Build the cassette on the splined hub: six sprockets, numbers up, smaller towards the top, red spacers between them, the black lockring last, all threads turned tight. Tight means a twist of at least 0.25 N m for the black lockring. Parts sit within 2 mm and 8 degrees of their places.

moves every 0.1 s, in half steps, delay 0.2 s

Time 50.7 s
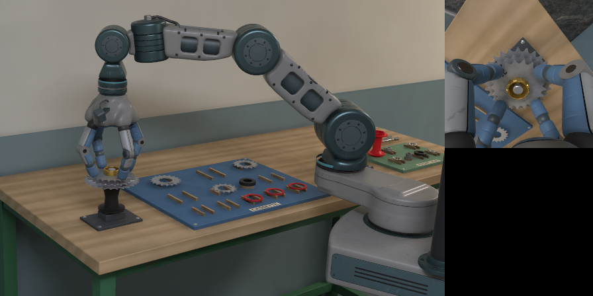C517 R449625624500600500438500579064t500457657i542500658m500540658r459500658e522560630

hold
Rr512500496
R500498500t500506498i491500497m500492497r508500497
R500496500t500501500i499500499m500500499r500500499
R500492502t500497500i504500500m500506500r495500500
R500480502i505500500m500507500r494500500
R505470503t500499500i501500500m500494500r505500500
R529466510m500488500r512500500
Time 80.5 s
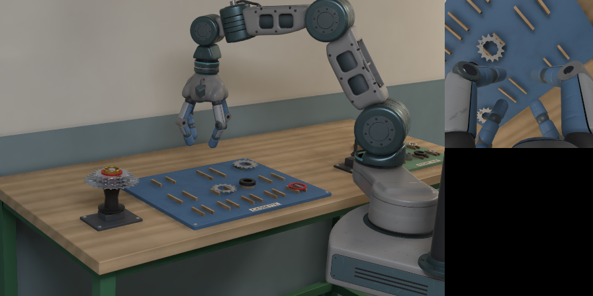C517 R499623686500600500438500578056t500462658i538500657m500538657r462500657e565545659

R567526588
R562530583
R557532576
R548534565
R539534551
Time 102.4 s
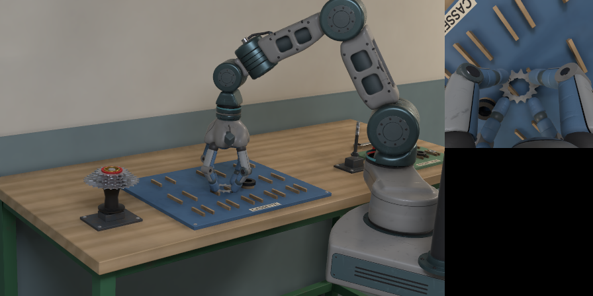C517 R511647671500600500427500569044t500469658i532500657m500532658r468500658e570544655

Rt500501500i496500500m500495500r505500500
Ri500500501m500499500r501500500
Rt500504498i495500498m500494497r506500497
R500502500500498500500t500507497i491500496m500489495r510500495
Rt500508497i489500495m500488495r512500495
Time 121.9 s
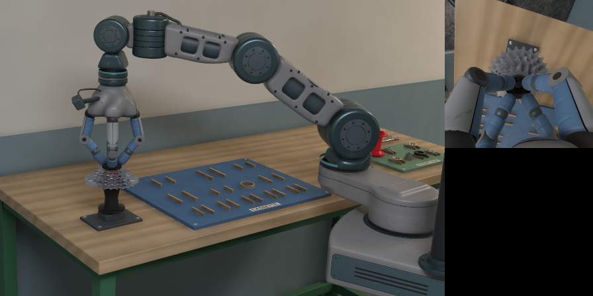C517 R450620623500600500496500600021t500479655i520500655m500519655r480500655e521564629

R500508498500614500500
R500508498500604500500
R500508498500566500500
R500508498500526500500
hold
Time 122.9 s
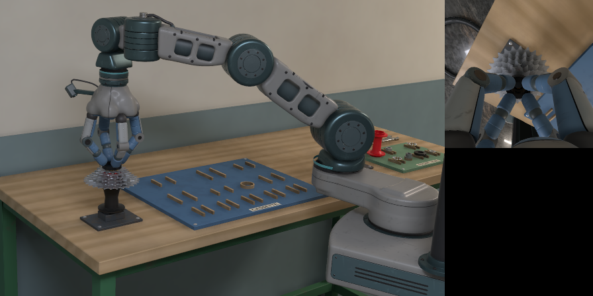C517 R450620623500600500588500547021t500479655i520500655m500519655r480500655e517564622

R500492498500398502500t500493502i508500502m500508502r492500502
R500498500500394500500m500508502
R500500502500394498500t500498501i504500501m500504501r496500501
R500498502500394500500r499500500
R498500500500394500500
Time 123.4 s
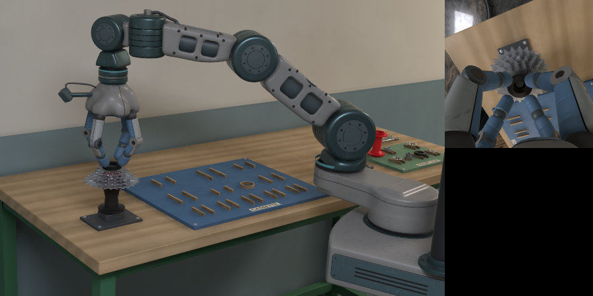C517 R450619623500600500536500593034t500473657i526500657m500526657r474500657e520562626

R498500502498394500500e506486519
R498498500498394498500e502480512
R500498500500394500500
R500500498500394500500
R500500502500394500500
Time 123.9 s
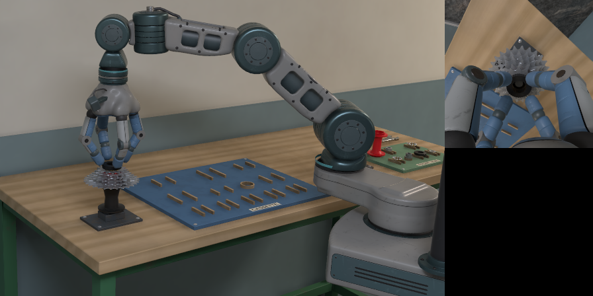C517 R450619623500600500441500581036t500473658i527500657m500527657r473500657e522558629

R500500502500394500500e500494500
R500500500500394500500
R502498498500394500500e500494498
R500500502500394500500
R500500500500394500500e500504500
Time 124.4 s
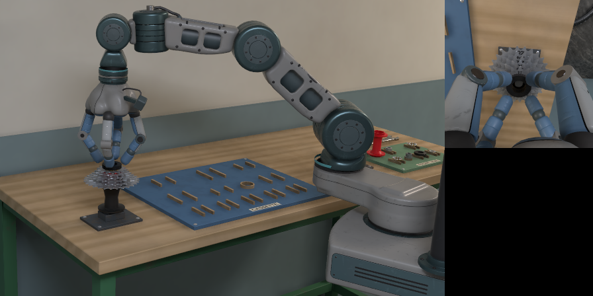C517 R450619623500600500400500495036t500473658i527500657m500527657r473500657e522558630

R500500500502394500500t500501500m500499500e499506496
R500500500500396500500t500505498i493500498m500493498r507500498e497516507
R500500500500398500500t500501500i499500500m500499500r501500500
R500500502500398500500t500506498i491500497m500492497r509500497
R500500498500394500500t500499501i502500501m500502501r498500501e497510505
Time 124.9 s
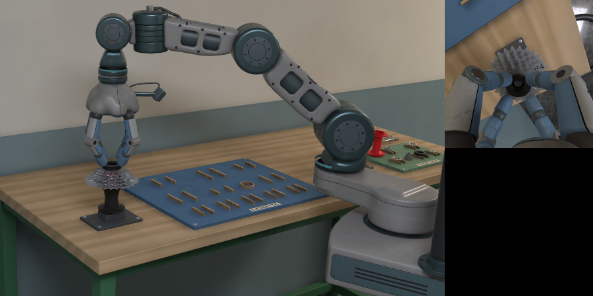C517 R450619623500600500449500414033t500474657i526500657m500526657r474500657e521560630

R502500500500394500500i502500501
R502502500500398500500t500497501
R498510502500434500500
R500514500500476500500
R502510500
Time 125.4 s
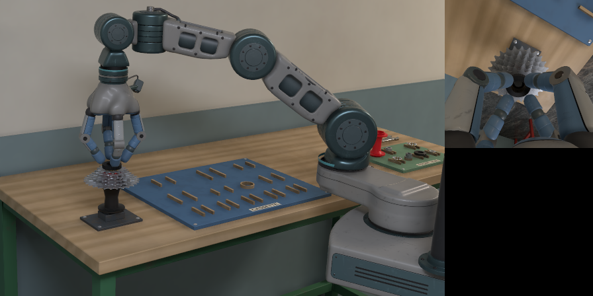C517 R450619623500600500542500409031t500475658i525500657m500525657r475500657e520563633

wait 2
Rt500502499i498500499m500498499r502500499
Rt500505498i493500497m500492497r508500497
R500506500500506500500
R500506500500542500500
R500506500500586500500m500494498r506500498
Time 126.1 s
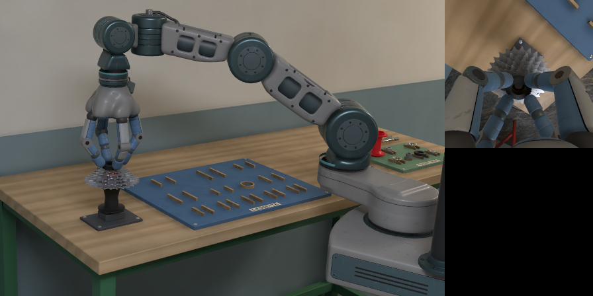C517 R450620623500600500551500414030t500475657i524500657m500525657r475500657e520565634

R500506500500610498500
R500506500500614498500t500504499i495500499m500494498r506500498
R500506500500616500500t500505498i494500498m500493497r507500497
R500508500500616500500t500505498i494500498m500492497r508500497
R500508500500616498500t500505498i493500497m500493497r507500497
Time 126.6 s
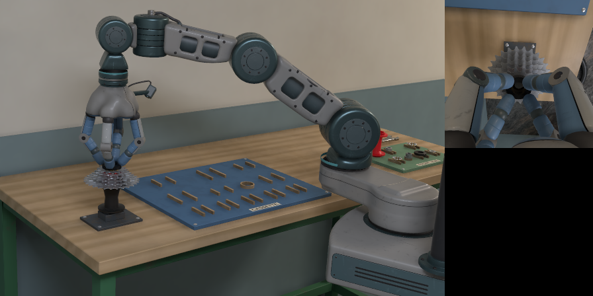C517 R450620623500600500483500401026t500477656i520500655m500522656r478500656e521564632

R500508500500616498500t500504498i492500496m500492496r509500496e500508500
R500508500500614500500t500505498i491500496m500490496r510500496e503502504
R500508500500610500500t500506498i489500495m500489495r511500495e498506488
R500508500500612498500t500507497i488500494m500488494r512500494e492510479
R500508500500614498500i487500494m500487494r513500494e490510482
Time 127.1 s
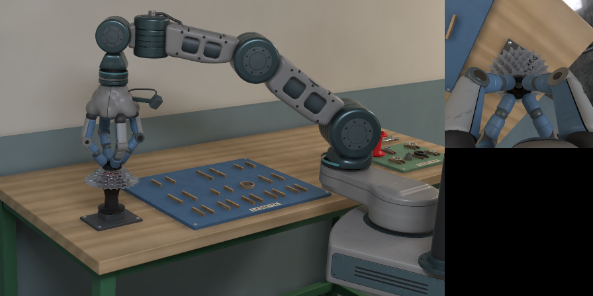C517 R450620623499600500406499465022t500479655i520500655m500520655r479500655e521564630

R500508500500616498500t500508496i486500493m500486493r515500493e491506486
R500508500500616498500t500509496i485500492m500485492r516500492e486506481
R500508500500614500500t500510495i484500491m500484491r517500491
R502508500500614500500i483500491m500482491r518500491
R500508500500616498500t500511495i481500490m500481490r519500490
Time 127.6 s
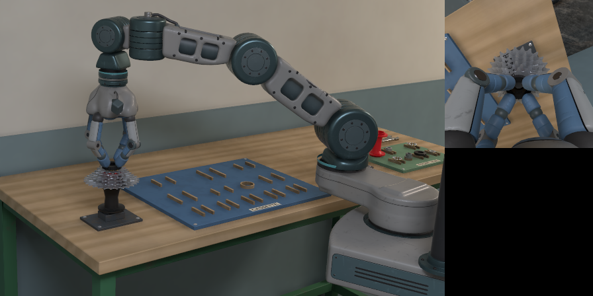C517 R450620623500600500421500562022t500479655i520500655m500520655r479500655e519564625

R500508500498616498500
R502508500500616500500
R502508500500616500500
R500508500500616498500
R500508500498616500500e485508489
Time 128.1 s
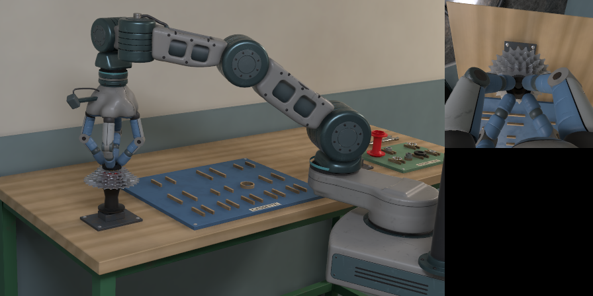C517 R450620623500600500513500599021t500479655i520500655m500520655r479500655e514564619

R500508500500616500500e495508497
R500510500500614500500e498508500
R500510500500616500500e498506500
R500510500500612500500e500508502
R500510500500578498500e498508502
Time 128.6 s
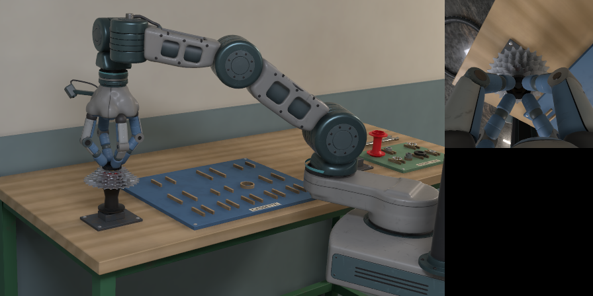C517 R450620623500600500592500539021t500479655i520500655m500520655r479500655e511564616

R500508500500534500500
R500508500500510500500
hold
hold
R500502500
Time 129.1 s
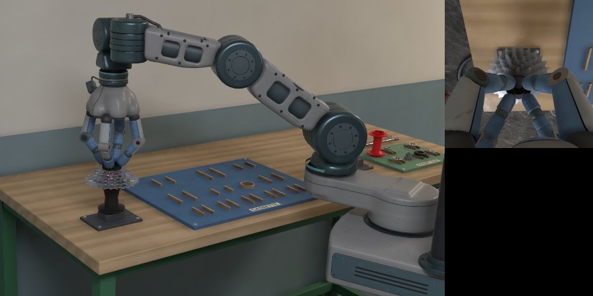C517 R450620623500600500599500485021t500479655i520500655m500520655r479500655e512564616

R500494500500494500500t500508496i486500493m500486493r515500493
R500492500500456500500t500501499i496500498m500496498r504500498
R500492500500414500500t500495502i505500502m500505502r495500502
R500494500500392502500t500493502i507500502m500507502r493500502
R500498500498388500500i508500502m500508502r492500502
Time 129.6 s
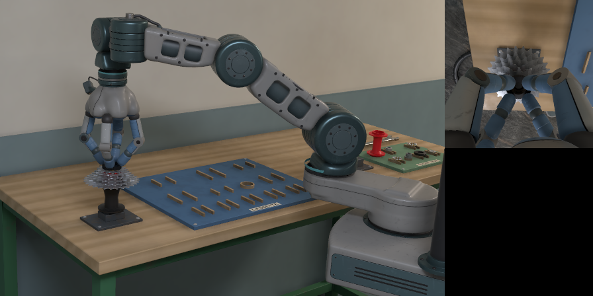C517 R450620623501600500600499498022t500479655i520500655m500520655r479500656e512563617

R500500500498388500500t500497501i504500501m500504501r496500501
R500500500500388500500
R500498500500390500500
R500498500498390500500
R500500502498388500500
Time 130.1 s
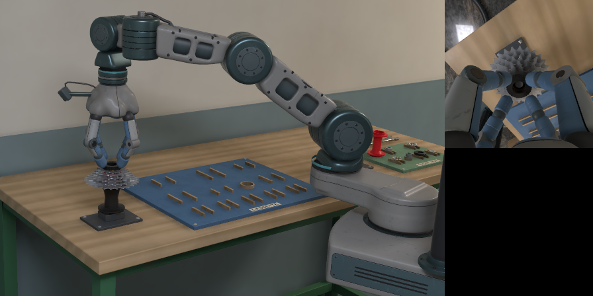C517 R450619623500600501553499585035t500473658i527500657m500527657r473500657e517563622

R500500502498388500500
R500498500500390500500
R500498500500390500500
R498498500498390500500
R498500502500388500500e497506513
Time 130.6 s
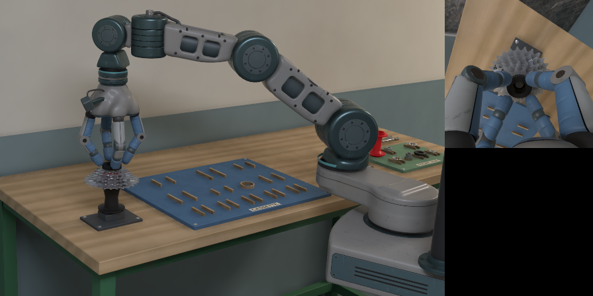C517 R450620623500600501454500589035t500473658i527500657m500527657r473500657e521562628

R498498502500388500500e502484500
R500498498500388500500e502480498
R500500498500388500500
R500500502500390500500t500501500i499500500m500499500r501500500e500496500
R500500502500390500500t500505498i493500497m500493497r507500497
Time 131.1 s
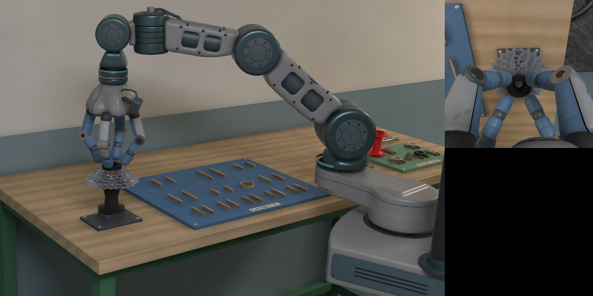C517 R450619623500600500400500505035t500473658i527500657m500527657r473500657e522559630

R500500498500388500500t500501500i499500500m500499500r501500500e500498500
R500500500500390500500
R500498500500392500500r498500501
R500500500502392500500
R500502502500394500500
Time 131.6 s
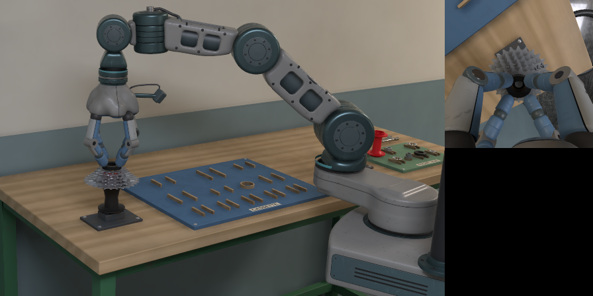C517 R450619623500600500445500417031t500475657i524500657m500524657r475500657e521559631

R500508500500430500500
R502514498500474500500
R502512500
hold
hold
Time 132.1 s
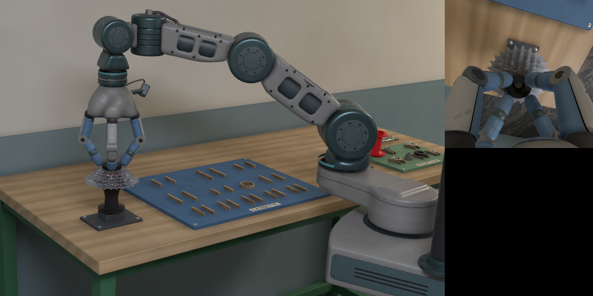C517 R450620623500600500514500401032t500474657i525500657m500526657r474500657e520565634

R500506502t500505498i493500497m500493497r507500497
Ri492500497m500492497
R500506500500522500500t500505498
R500506500500566500500i494500498m500494498
R500506500498600500500r504500499
R500506502498614500500
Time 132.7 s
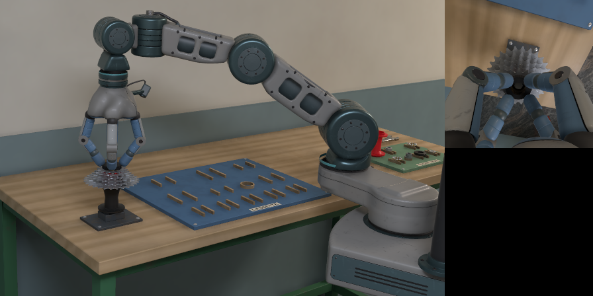C517 R450620623500600501508501400029t500476657i524500656m500524656r477500656e520565634

R500506502500614498500e501508494
R500508500500612498500t500504499i494500498m500494498r505500499
R500508500500612498500t500504499i493500498m500493498r506500498
R500510500500614498500t500504498i493500497m500493497r507500497
R500510500500616498500t500504498i493500497m500492497r508500497e498498488
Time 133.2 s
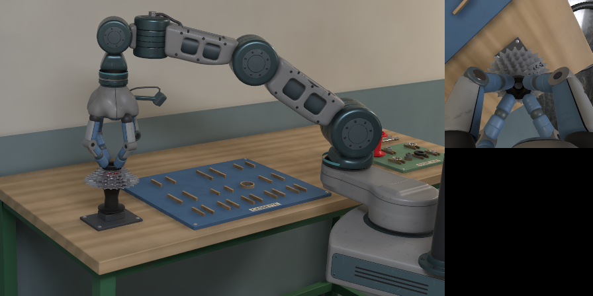C517 R450620623500600500423500436024t500478656i521500656m500521656r479500655e521565631

R500510500500616500500t500504498i492500496m500491496r509500496e500498490
R500510500500616500500t500505498i491500495m500490495r510500495
R500510500500616498500t500506498i489500495m500489495r511500495
R500510500500616498500t500506497i488500494m500488494r512500494
R500510500500614498500t500507497i487500494m500487494r514500494
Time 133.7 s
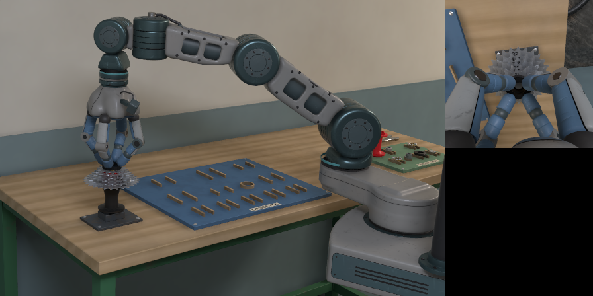C517 R450620623499600500406499534021t500480655i520500655m500520656r479500655e521565628

R500510500500614498500t500508497i486500493m500485493r515500493
R500510500500616498500t500509496i485500492m500484492r516500492
R502510500500616498500i484500491m500483491r517500491
R502510500500616500500t500510495i483500491m500482491r518500491
R502510500500616500500t500511495i482500490m500481490r519500490
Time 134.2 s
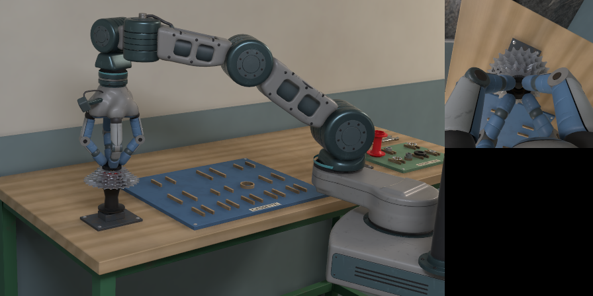C517 R450620623500600500481500598021t500480655i520500655m500520655r479500655e516564622

R502510500500616498500
R502510500500616498500e485506485
R502510500500616498500e493508495
R502510500500616500500e495512497
R502510500500616500500e498510500
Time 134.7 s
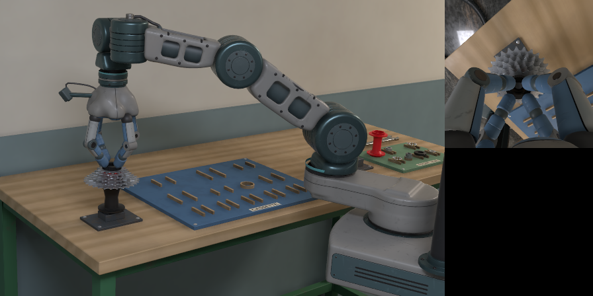C517 R450620623500600500575500566021t500480655i520500655m500520655r479500655e512564616

R500510500500616498500e498508502
R500510500498614498500e494508499
R500510500500598500500e490510492
R500510498500556500500
hold
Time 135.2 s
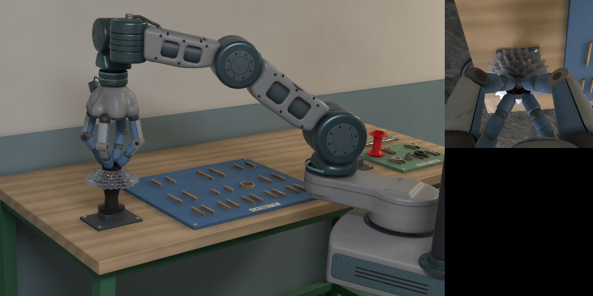C517 R450620623500600500595500469021t500480655i520500655m500520655r479500655e511564616

hold
R500502500
R500496500500496498500t500508496i486500493m500485493r515500493
R500494500500458500500t500501499i496500498m500496498r505500498
R500494500500418502500t500495502i505500502m500505502r496500502
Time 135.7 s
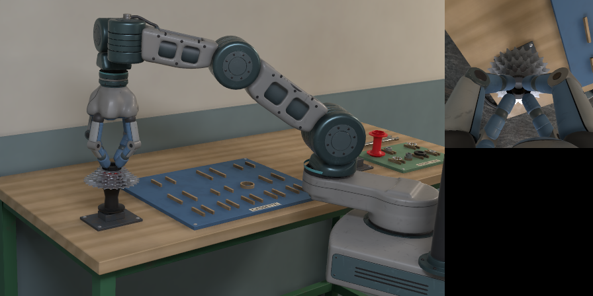C517 R450620623500600500585500447021t500480655i520500655m500520655r479500655e510564615

R500494500500398502500t500493502i507500502m500507502r493500502
R500496500500394500500i508500502m500508502
R500500500500392500500i505500501m500504501
R500500500500394500500
R500500500498394500500
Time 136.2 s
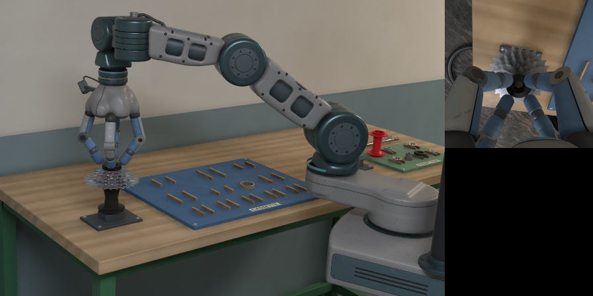C517 R450620623500600500599500515033t500474657i525500657m500526657r474500657e514563618

R500500500498394500500
R500500502500394500500e521502530
R500498500500394500500
R500498500498394500500
R498498500498394500500
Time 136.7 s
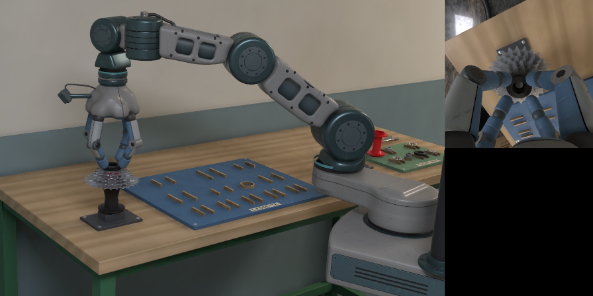C517 R450620623500600501541499591035t500473657i527500657m500527658r473500658e519563624

R500498502498394500500
R498498502500394500500e505490515
R498498502500394500500e505470505
R498498498500394500500e500480500
R500500498500394500500i499500500
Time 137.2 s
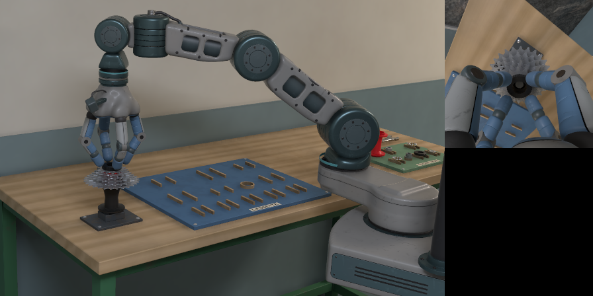C517 R450620623500600500446500584035t500473657i527500657m500527658r473500658e522561630

R500500502500394500500
R500500500500394500500
R500500500500394500500m500499500r501500500e500494500
R500500500500394500500t500504498i493500497m500493497r507500497
R502498500500392500500t500501500i499500500m500499500r501500500e500496498
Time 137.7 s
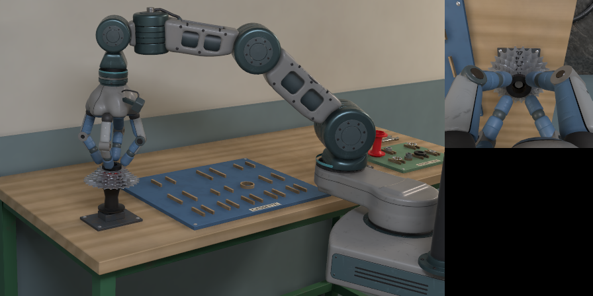C517 R450620623500600500400500501035t500473657i527500657m500527658r473500658e522559630

R500500500502392500500t500505498i491500497m500491497r509500497
R500500500502394500500t500510496i485500493m500485493r515500493
R500500500500394500500t500498501i502500501m500502501r498500501
R500502502500400500500t500495502i508500503m500508503e501500506
R500508500500436500500t500494503
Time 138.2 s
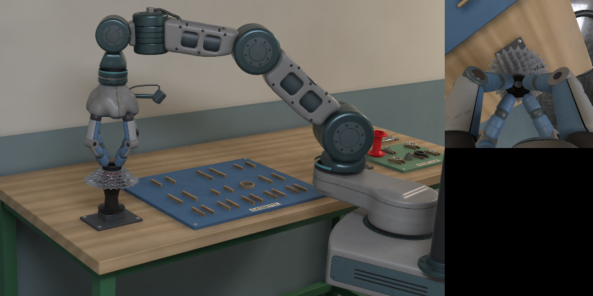C517 R450619623500600500445500416020t500479655i518500654m500518654r482500654e522559630

R502512498
R500512500
Rr498500501
R500508500
Ri502500501r503500501
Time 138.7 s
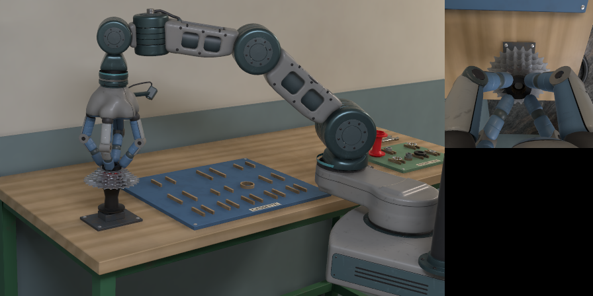C517 R450621623500600500490500401031t500475657i525500657m500525657r476500657e522559631

Rt500503499i496500499m500495499r504500499
Rt500505498i493500497m500493497r506500497
Rm500493497
R500508500500526498500i494500498r506500498
R500508500500570498500t500504499i493500498m500493498r506500498
R500510500500602498500t500504499i494500498m500494498r506500498e502498498
R500510500500612500500t500504498i493500497m500494497r507500497e500502498
R500510500500614498500t500505498i493500497m500492497r508500497
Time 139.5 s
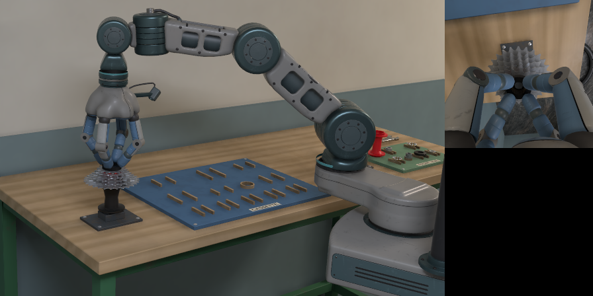C517 R450620623500600500468500405023t500478656i521500655m500520655r480500655e522559630

R500510500500616498500t500505498i492500496m500491496r509500496
R500510500500616498500t500505498i490500496m500490496r511500495
R500510500500616498500t500506498i489500495m500489495r512500495e500498498
R500510500500616498500t500507497i488500494m500488494r513500494
R500510500500614498500i487500494m500487494r514500494
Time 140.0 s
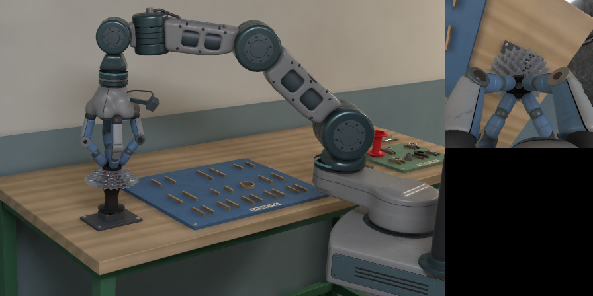C517 R450620623499600500402500479021t500479655i520500655m500520655r480500655e522557629

R502510500500614500500t500508496i486500493m500486493r515500492
R502510500500616500500t500509496i485500492m500484492r516500492
R500510500498616498500t500510495i484500491m500483491r518500491e499500506
R500510500498614498500i482500491m500482491r519500490e497502507
R502510500500614500500e502498500
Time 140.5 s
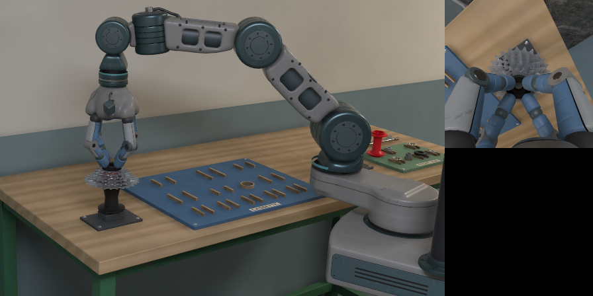C517 R450620623499600500433499574021t500480655i520500655m500520655r480500655e522556628

R502510500500616500500e502494498
R500510500500616500500
R500510500498616498500
R500510500498614500500
R500510500500614500500
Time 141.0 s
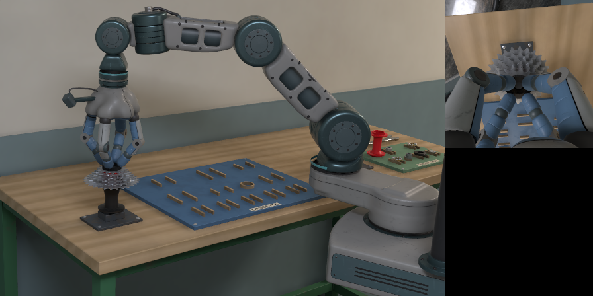C517 R450621623500600501530500595021t500479655i520500655m500520655r480500655e522555627

R500510500500600500500
R500510500500572500500
R500510500500550500500
R498510500498544500500e499492494
R496510501498540500500e496478472
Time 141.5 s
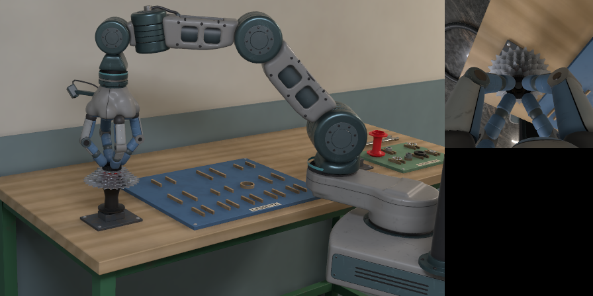C517 R450621623500600500593500536021t500479655i520500655m500520655r480500655e522553626

R498510500500534500500e495474446
R498510498500530500500e496482433
R498510498500528500500e494496432
R498510498500528500500e490510435
R498510498500526500500e492522440
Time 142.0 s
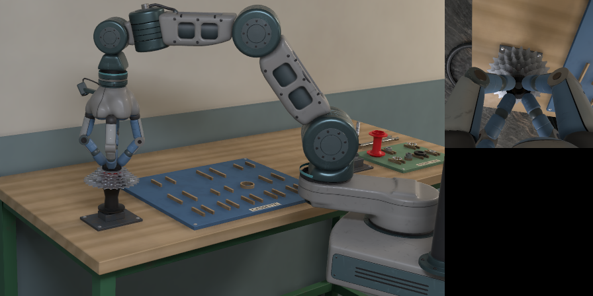C517 R450621623500600500600500505021t500480655i520500655m500520655r480500656e521548616

R494510499500524502500e489540445
R496510499500522500500e489564449
R500510500500516500500e493562465
R500510500500510502500
hold
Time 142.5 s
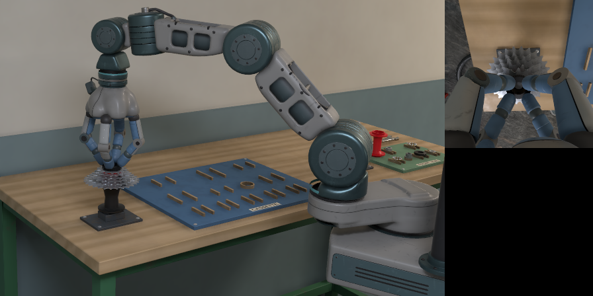C517 R450621623501600500599499483021t500480655i520500655m500520655r480500656e518557602

R500510500500502500500
hold
hold
R500502500t500511495i482500490m500482490
R500496500500494500500t500509496i485500492m500485492r516500492
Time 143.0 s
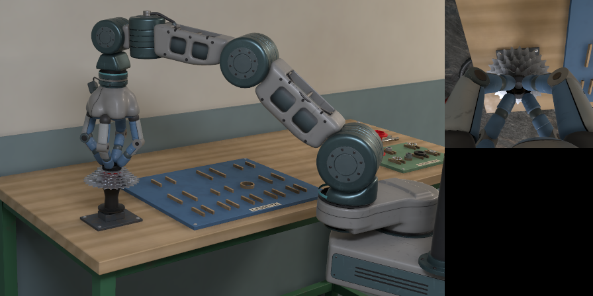C517 R450621623500600500598500480021t500480655i520500655m500520655r480500656e518560600

R500494500500460500500t500502499i495500497m500495497r506500497
R500494500500420502500t500495502i505500501m500505501r496500501e505488503
R500494500500400502500t500493502i507500502m500507502r493500502
R500496500500396500500i508500503m500508503r492500503
R500500500500396500500t500497501i505500502m500505502r495500502
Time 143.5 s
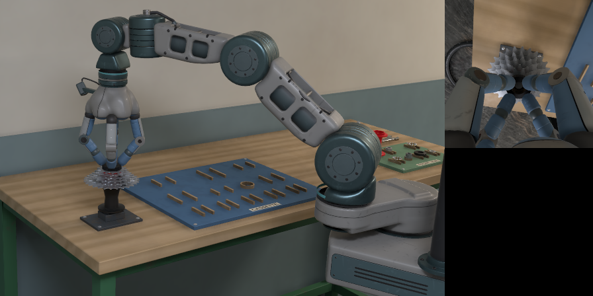C517 R450620623500600500598500519025t500478656i521500655m500521655r479500656e518559600

R500500500500396500500i501500500m500501500r501500500e501492504
R502500500500398500500t500504498i493500497m500493497r508500497
R500502502500398500500t500501500i499500500m500499500r502500500
R500500502500396500500t500505498i492500497m500492497r508500497
R500500500500396500500t500509496i487500494m500487494r513500493
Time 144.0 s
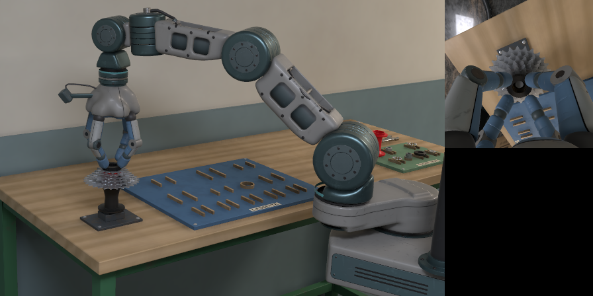C517 R450620623500600500541500591030t500475656i524500656m500524656r477500657e518557601

R500500500500396500500t500499501i502500501m500502501r497500501
R500502500500404500500r492500503
R500508500500440500500
R500514500500478500500
R500510500
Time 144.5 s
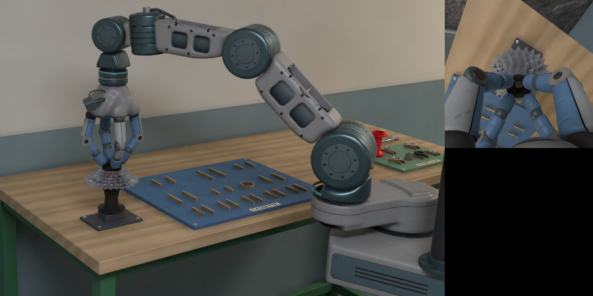C517 R450620623500600500453500588028t500475657i523500656m500523656r477500656e519556601

Ri502500501m500502501
R500508500t500505498i493500498m500493498r507500498
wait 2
Rt500504499i494500498m500494498r506500498
Rt500504499i493500497m500493497r507500497
Rt500505499i493500497m500493497r508500497
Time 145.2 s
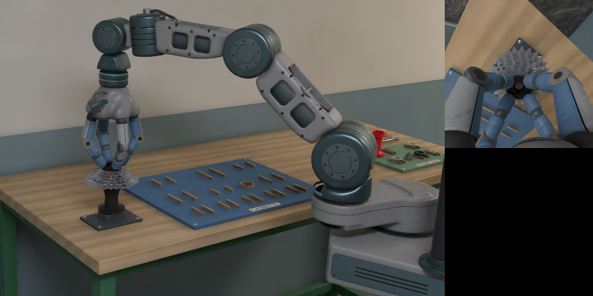C517 R450621623499600500449500586026t500477656i522500656m500522656r478500657e519556601

R500510500500518498500t500505498i492500497m500492497r508500497
R500510500500548498500i491500496m500491496r509500496
R500510500500570500500t500505497i490500495m500490495r510500495
R500510500500578500500t500506498i489500495m500489495r511500495
R500510500500580498500t500506497i488500494m500488494r512500494
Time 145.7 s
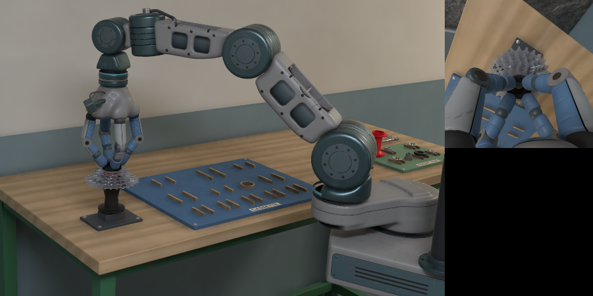C517 R450621623500600500463500593021t500480655i520500656m500520656r480500656e518556601

R500510500500582498500t500507497i487500494m500486494r513500494
R500510500500582500500t500508496i486500493m500485493r514500493
R500510500500582500500t500509496i484500492m500484492r516500492
R500510500500576500500
R500510500498568500500t500510495i482500491m500482491r518500491
